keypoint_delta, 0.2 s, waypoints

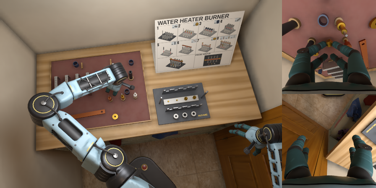R 462 942 88, 0 100 0, -68 0 73, 112, tips 19 -66 131, 19 66 131, -19 66 131, -19 -66 131. L -135 1000 354, -19 98 8, -36 0 -93, 12, tips 19 15 130, 19 -14 130, -19 -11 130, -19 11 130. Base. Camera 1077, 0 95 30, 100 0 0

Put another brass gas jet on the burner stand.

R501500500499501500499500500 L548440492503499508491500486t500497499i500504499m500501499r500499499
